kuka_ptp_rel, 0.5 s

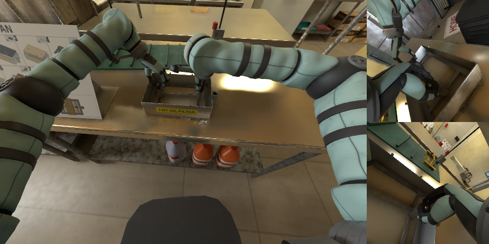R joints 97 48 -70 104 100 -123 141, 564 -102 959, 0 0 -100, 91 -42 0, 27, tips 13 19 105, 20 58 106, 5 58 105. L joints 91 37 -55 58 146 -106 -34, 589 66 959, 0 0 -100, 32 95 0, 26, tips 15 -20 105, 21 -58 106, 5 -59 105. Torso joints 181. Base. Camera 181 -5 1285, 56 -5 -83, -6 -100 1

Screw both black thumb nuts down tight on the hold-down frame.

R: PTP_REL {A1 -18.18, A2 5.57, A3 21.27, A4 0.83, A5 -7.04, A6 32.26, A7 -78.52}
R: GRIP(36.3)
R: SET_thumb({thumb_x 0.2, thumb_y -4.3, thumb_z 0.0})
R: SET_index({index_x -0.1, index_y 3.6, index_z 0.0})
R: SET_middle({middle_x 0.0, middle_y 3.7, middle_z 0.0})
L: PTP_REL {A1 -0.09, A2 14.76, A3 -9.94, A4 31.72, A5 -39.84, A6 35.50, A7 59.44}
L: GRIP(36.0)
L: SET_thumb({thumb_x -0.2, thumb_y 4.4, thumb_z 0.0})
L: SET_index({index_x -1.2, index_y -5.5, index_z 0.2})
L: SET_middle({middle_x 0.0, middle_y -3.6, middle_z 0.0})
SET_torso({t1 1.2})
